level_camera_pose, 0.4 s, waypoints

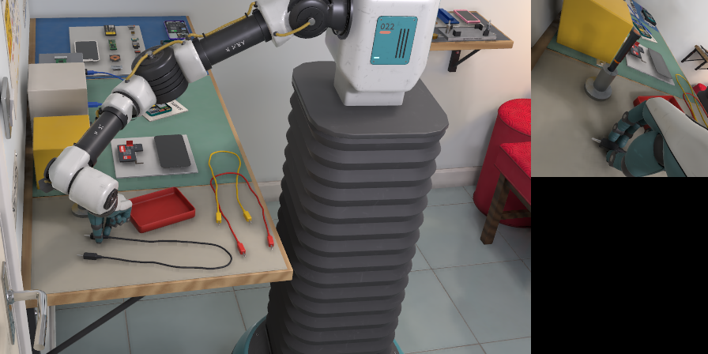R -270 1005 1244, -9 100 4, 15 -2 99, 10, tips 15 33 125, 24 57 126, 7 58 125, -10 40 66, -21 40 59. Base. Camera 1020, 5 56 83, 100 -8 0
R433751561491600504515498599010t500500500i500500500m500500500r500500500l500500500 B500500500

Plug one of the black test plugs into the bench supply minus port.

R433752561491600504515497599000t501518494i498493497m499493497r500500497l500500498
